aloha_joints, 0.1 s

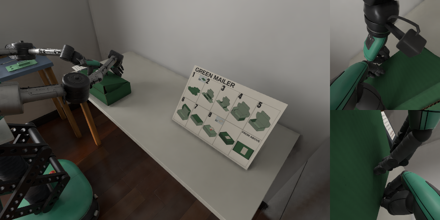R joints 83 14 -75 49 97 -51 -71, 684 4 872, 38 2 -92, 3 100 3, 0, tips 15 44 124, 22 52 126, 5 50 125, -12 50 122, -28 53 109. L joints 76 27 -74 104 32 -88 73, 551 16 907, 8 0 -100, -100 -6 -8, 96, tips 15 12 122, 21 -101 125, 4 -105 125, -13 -107 121, -28 -103 103. Torso joints 227. Base. Camera 149 -911 1477, 54 52 -66, 69 -72 1
[1.329, 0.465, -1.296, 1.807, 0.558, -1.536, 1.276, 1.00, 0.015, 0.012, 0.122, 0.021, -0.101, 0.125, 0.004, -0.105, 0.125, -0.013, -0.107, 0.121, -0.028, -0.103, 0.103, 1.447, 0.240, -1.318, 0.860, 1.692, -0.886, -1.242, 0.00, 0.015, 0.044, 0.124, 0.022, 0.052, 0.126, 0.005, 0.050, 0.125, -0.012, 0.050, 0.122, -0.028, 0.053, 0.109, 0.227, 0.000, 0.000, 0.000]

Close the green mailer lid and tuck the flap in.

[1.325, 0.471, -1.285, 1.811, 0.596, -1.553, 1.266, 0.87, 0.014, 0.008, 0.123, 0.021, -0.092, 0.127, 0.004, -0.097, 0.126, -0.013, -0.107, 0.121, -0.028, -0.104, 0.102, 1.445, 0.241, -1.320, 0.864, 1.691, -0.886, -1.242, 0.00, 0.016, 0.054, 0.120, 0.021, 0.044, 0.123, 0.005, 0.047, 0.123, -0.012, 0.050, 0.122, -0.028, 0.054, 0.109, 0.227, 0.000, 0.000, 0.000]
